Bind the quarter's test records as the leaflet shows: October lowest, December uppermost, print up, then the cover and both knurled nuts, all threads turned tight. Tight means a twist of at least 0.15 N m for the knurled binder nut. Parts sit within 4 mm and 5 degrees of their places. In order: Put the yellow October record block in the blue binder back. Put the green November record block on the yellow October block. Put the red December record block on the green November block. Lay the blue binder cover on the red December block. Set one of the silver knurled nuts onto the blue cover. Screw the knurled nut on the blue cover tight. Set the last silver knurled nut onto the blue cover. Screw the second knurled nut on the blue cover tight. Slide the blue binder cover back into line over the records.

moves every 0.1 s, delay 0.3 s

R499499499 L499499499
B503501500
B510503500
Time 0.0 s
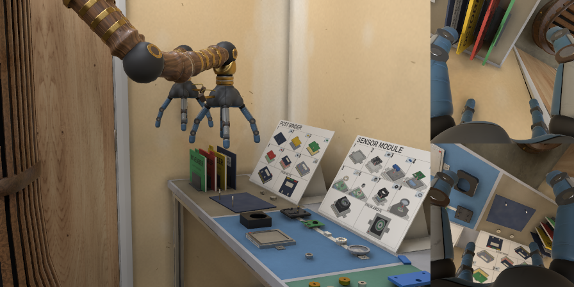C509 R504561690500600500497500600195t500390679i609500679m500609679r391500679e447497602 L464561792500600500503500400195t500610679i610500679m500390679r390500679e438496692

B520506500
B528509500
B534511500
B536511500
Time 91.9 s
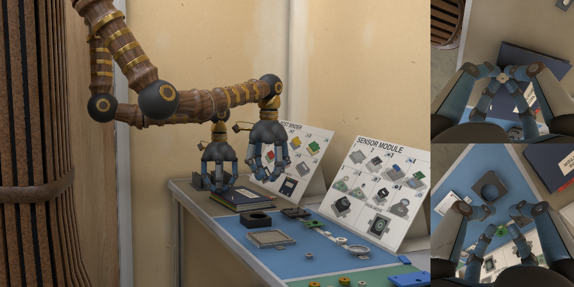C509 R538587666499600501591500542039t500470679i530500679m500529678r470500679e458522600 L500614729501600500516500599018t500519678i518500677m500482677r481501677e398536709

hold
hold
hold
Lt500492496i489501495m500510495r511500495e503500497
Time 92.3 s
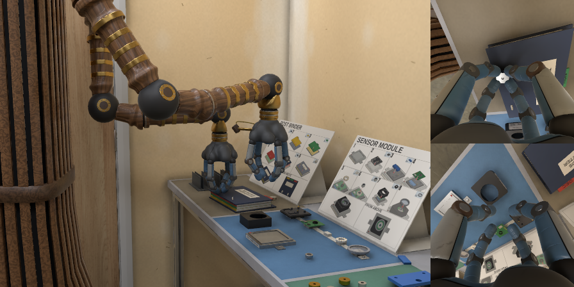C509 R538587666499600501591500542039t500470679i530500679m500529678r470500679e458522600 L500614729500600500556500583018t500519678i518500677m500482677r481501677e398536709

L499498500500499499500t500497498i496500498m500503498r504500498
L499497500500496500500t500501500i501500500m500499500r499500500e504498491
L499496499500491500500t500501500m500499500r499500500e506496488
L500495499500476500500t500502500i501500500m500499500r498500500e509493479
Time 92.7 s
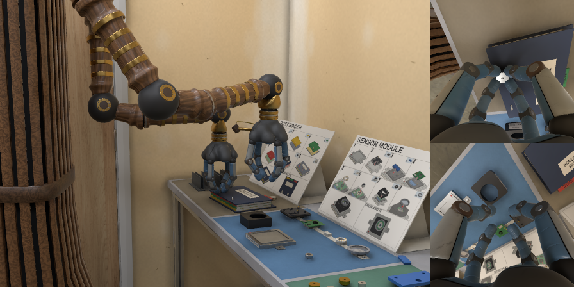C509 R538587666499600501591500542039t500470679i530500679m500529678r470500679e458522600 L500614729500600500555500583018t500519678i518500678m500481677r481501678e398536708

L499496500500461500500t500502499i502500499m500498499r498500499
L499497500500453500500t500504500i503500499m500496500r496500500
L499498500501451500500t500503500i503500499m500496500r497500500
L499499500501451500500t500503501i504500501r497500501
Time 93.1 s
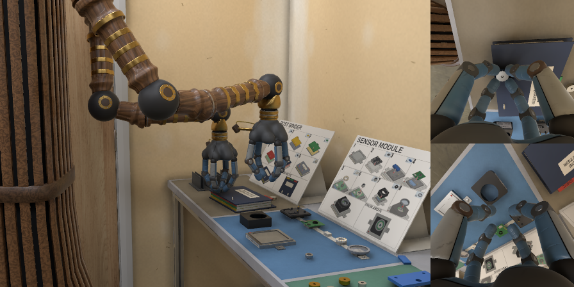C509 R538587666499600501591500542039t500470679i530500679m500529678r470500679e458522600 L500613729500600500539500592022t500521678i521500678m500479678r479500678e400534701

L499500500501452500500m500497501r498500501
L499499500501455500500t500502500i503500501r498500501
L499499500501458500500m500498501r498500501e519483476
L499499500501458500500t500501500
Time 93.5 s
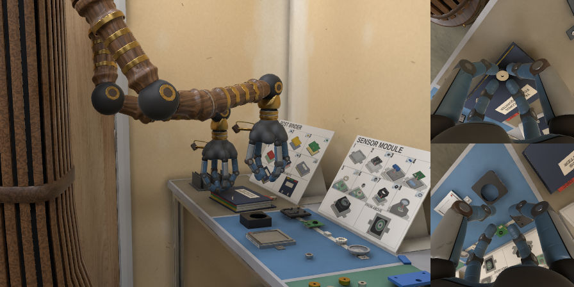C509 R538587666499600501591500542039t500470679i530500679m500529678r470500679e458522600 L500613729500600499468501595030t500525678i524501677m500476678r476500678e407527685

L498500501501455500500
L499499500500453500500
L499499500500452500500
L499499500501452500500
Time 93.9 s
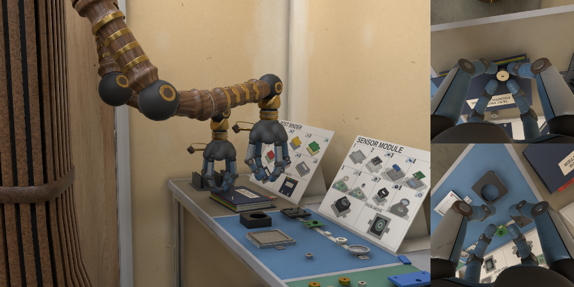C509 R538587666499600501591500542039t500470679i530500679m500529678r470500679e458522600 L500613729500600500412500547034t500527678i527501678m500474679r473500679e416519672

L499499500501452501500m500499500
L499499501500452500500e537468486
L499499501500452500500
L498499500501452501500
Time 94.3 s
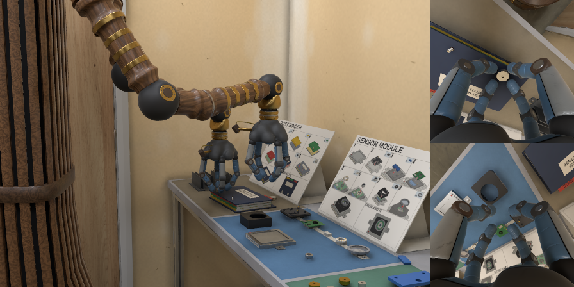C509 R538587666499600501591500542039t500470679i530500679m500529678r470500679e458522600 L501613729500600500403500476034t500527679i527501679m500473679r473500679e428507662

L499499500501452501500
L499499501500452500500
L499499501500452500500
L499499501501452500500e535469505
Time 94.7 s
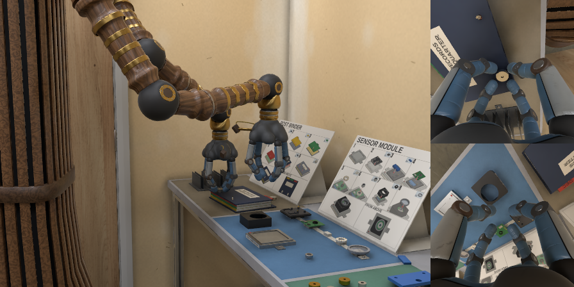C509 R538587666499600501591500542039t500470679i530500679m500529678r470500679e457522600 L500613729499600500444500417035t500527679i527501679m500473679r473500679e443493657

L499499500501452500500
L499499500500452500500
L498500501500452500500
L499499501500452500500
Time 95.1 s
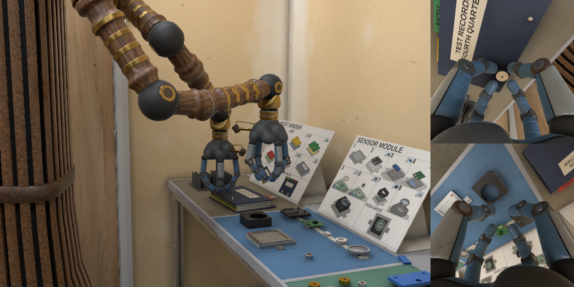C509 R538587666499600501591500542039t500470679i530500679m500529678r470500679e457522600 L500613729500600500505500400035t500527679i527501679m500473679r473500679e458480657

L499499500500453501500
L499499500500452501500e533473523
L498499501500452500500
L499499501500452500500e518486516
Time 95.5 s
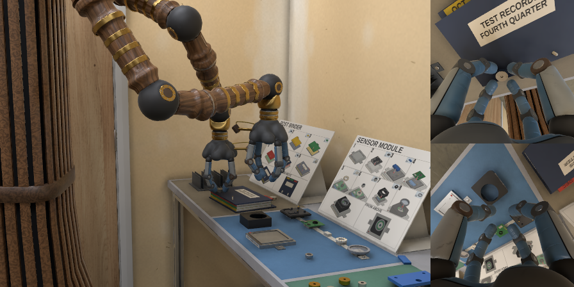C509 R538587666499600501591500542039t500470679i530500679m500529678r470500679e457522600 L501613729500600500577500436035t500527679i527501679m500473679r473500679e471468662

L499500500500452500500e506497507
L498501500500452500500e502501503
L498501500500452500500e500504502
L499501500500453500500e500503502
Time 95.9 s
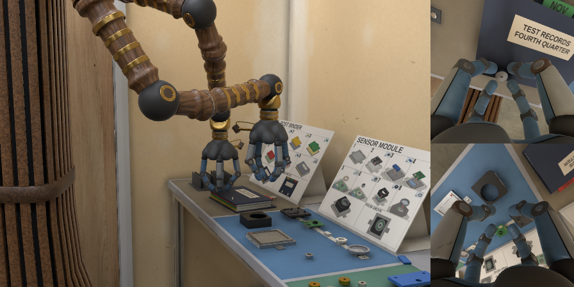C509 R538587666499600501591500542039t500470679i530500679m500529678r470500679e457522600 L501613729500600499600500504035t500527679i527501679m500473679r473500679e482458670

L499502500500454500500e500503502
L499502501500464500500e501502502
L499501501500483500500
hold
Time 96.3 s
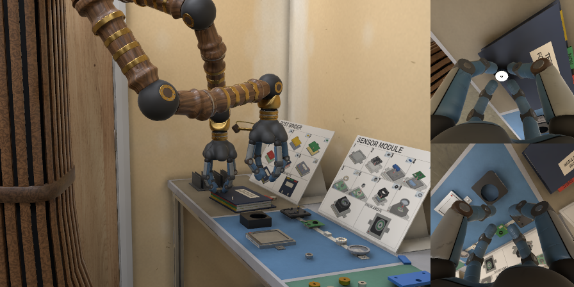C509 R538587666499600501591500542039t500470679i530500679m500529678r470500679e457522600 L501613729500600500578500562035t500527679i527501679m500473679r473500679e482459670

hold
L498499500t500498500i498499500m500502500r503500500
L498499501500502500500t500492500i492499500m500508500r505500500
Lt500490500i490500500m500510500r505500500
Lt500495500i495500500m500505500r505500500
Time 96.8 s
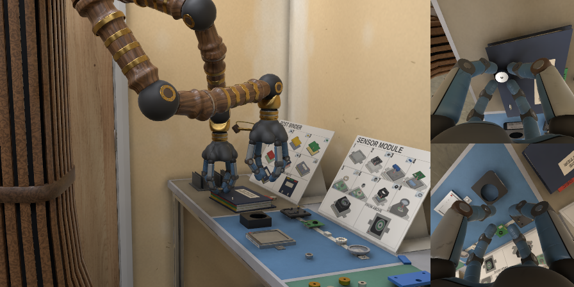C509 R538587666499600501591500542039t500470679i530500679m500529678r470500679e457522600 L501614729500600500554500584035t500527679i527501679m500473679r473500679e482459671

L499499500500505500500t500499500i495500500m500505500r505500500
L499499500500513500500t500497498i496500498m500504498r503500498
L498499500500528500500t500492496i489500495m500510495r508500495
L499500500499541500500t500487494i484501491m501516491r514499492
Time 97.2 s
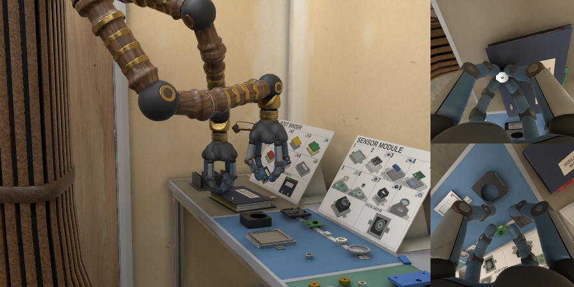C509 R538587666499600501591500542039t500470679i530500679m500529678r470500679e457522600 L500614729500600500555500583021t500520679i520500679m500479679r478500679e482459670

L499500500499547500500i484501491m501516491r515499492e470529482
L499499500500548499500t500487493i483501490m501517490r516500491
L499499500500548499500r515500492
L499499500499548499500
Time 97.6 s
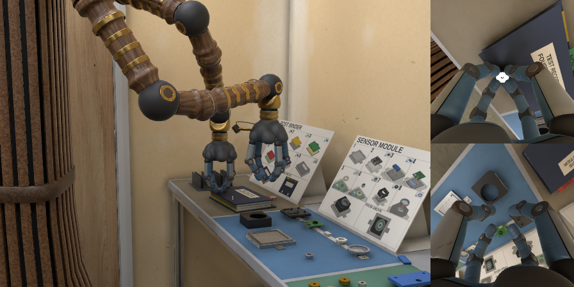C509 R538587666499600501591500542039t500470679i530500679m500529678r470500679e457522600 L500614729500600500583501555018t500519679i519499679m499481679r481500678e475465665

L499499501499547500500i483502490
L499499501500547500500
L499499501500548499500
L499499501500548499500
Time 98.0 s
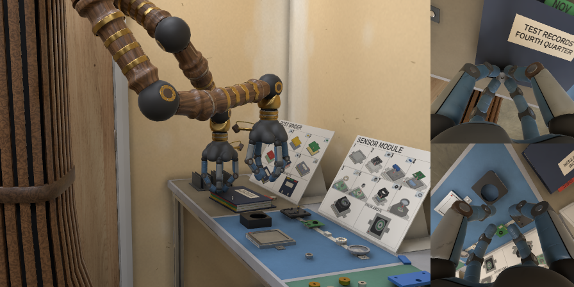C509 R538587666499600501591500542039t500470679i530500679m500529678r470500679e457522600 L500614729499600500600501495017t500518679i518499679m499481679r481500678e461478658

L499499501500547500500
L499499501499547500500
L499499501499548500500
L499499501499548499500
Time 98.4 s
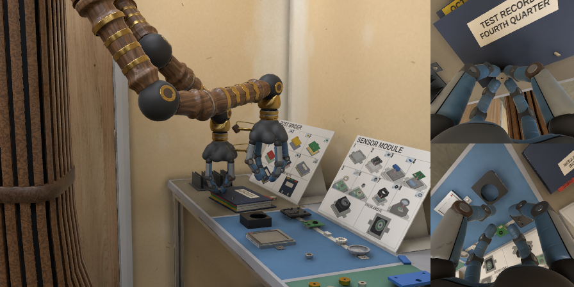C509 R538587666499600501591500542039t500470679i530500679m500529678r470500679e457522600 L500614729499600500564501423017t500518679i518499678m499481679r481500678e446491657

L499499501499548499500
L499499501500548500500
L499499501500547500500
L499499502499547500500m502518490
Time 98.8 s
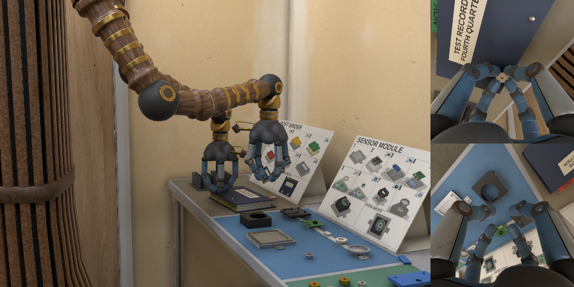C509 R538587666499600501591500542039t500470679i530500679m500529678r470500679e458522600 L500614729499600500497500400017t500518679i518499678m499481679r481500678e432504661

L499499502499548500500
L498499501499548500500
L498499501499547499500e474526537
L499499501499547499500
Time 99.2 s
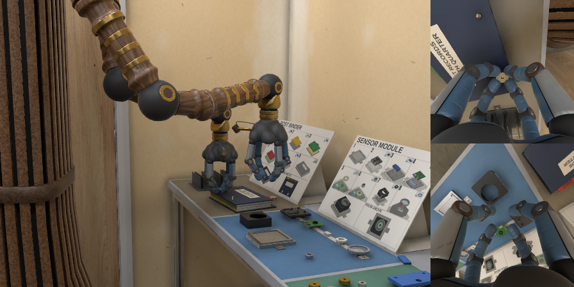C509 R538587666499600501591500542039t500470679i530500679m500529678r470500679e458522600 L500614729499600501431500427017t500518679i518499678m499481679r481500678e419516670

L499499501500548500500
L499499501500548500500
L499499501499547500500r514501492
L499499501499547500500
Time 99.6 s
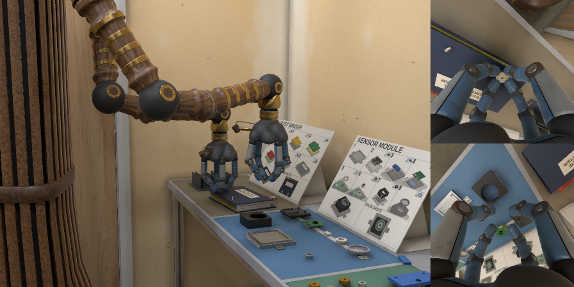C509 R538587666499600501591500542039t500470679i530500679m500529678r470500679e458522600 L500614729500600501402500482017t500518679i518500679m500481679r481500678e407527684

L499499501499548500500
L499498501499548500500
L499498501500547500500e498505521
L499499501500547500500e501502509
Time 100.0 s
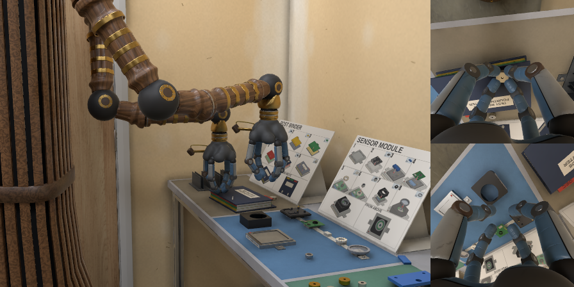C509 R538587666499600501591500542039t500470679i530500679m500529678r470500679e458522600 L500614729500600501415500552017t500518679i518500679m500481679r481500678e400534700

L498498500499548500500e502501504
L498498500500548500500e502501503
L499498500500548500500e502501503
L499498500500544500500e503501504
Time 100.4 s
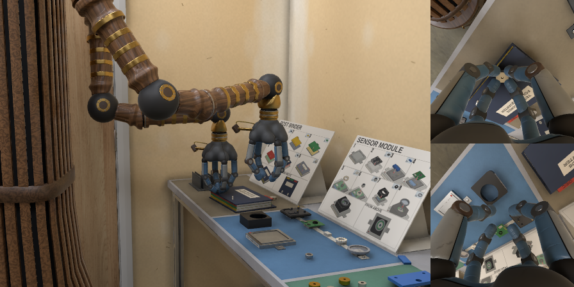C509 R538587666499600501591500542039t500470679i530500679m500529678r470500679e458522600 L500614729501600500480500598017t500518679i518500679m500481679r481500678e398536708

L499498500500527500500
L499498500500510499500
Lt499489494i485502492m501515492r510501495
Lt499491495i488502493m501513493r508501496
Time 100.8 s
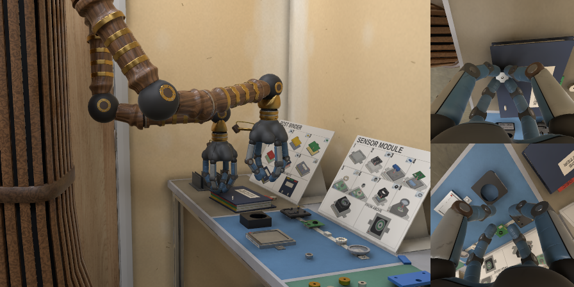C509 R538587666499600501591500542039t500470679i530500679m500529678r470500679e458522600 L500614729500600500548500588017t500518679i518500679m500481679r481500678e398537709

hold
hold
hold
L498498499
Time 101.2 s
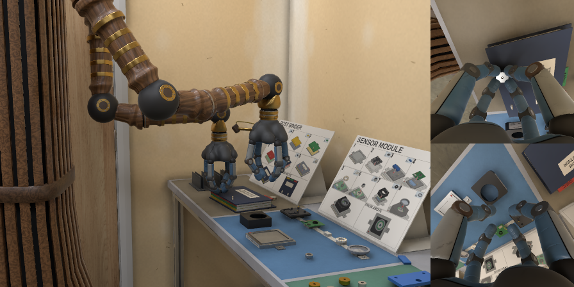C509 R538587666499600501591500542039t500470679i530500679m500529678r470500679e458522600 L500614729501600500556500583018t500519679i519500679m500481679r481501678e397536709

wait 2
L499498500
hold
Lt500495498i494501497m501506497r504500498e504500501
L499497500500499500500t500501500i499500500m500501500r500500501e505499497
L499497500500497500500i501500500m500499500r499500500e505498494
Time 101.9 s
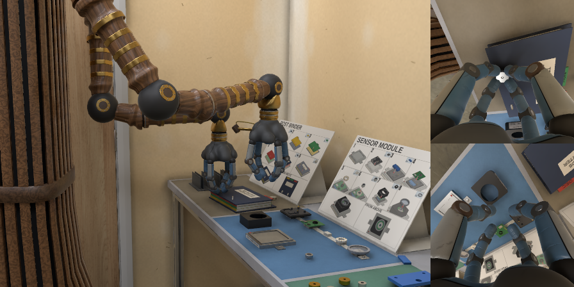C509 R538587666499600501591500542039t500470679i530500679m500529678r470500679e458522600 L500614729501600500556500583018t500519679i519500679m500481679r481501678e397536709

L499497500500495500500t500501500i501500500m500499500r499500500e505497491
L499496500500485500500t500502499i502500499m500498499r498500499e507496485
L499496500500468500500t500503499i502500499m500497499r497500499
L499497500500456500500t500506500i506500500m500493500r494500500
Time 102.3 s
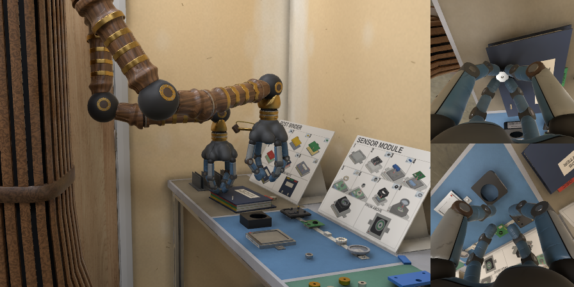C509 R538587666499600501591500542039t500470679i530500679m500529678r470500679e458522600 L500614729500600500553500585021t500521679i521500679m500480679r479500679e398536706

L499498500501452500500m500494500
L499499500501451500500
L499499500501451500500t500501500
L499499500501454500500
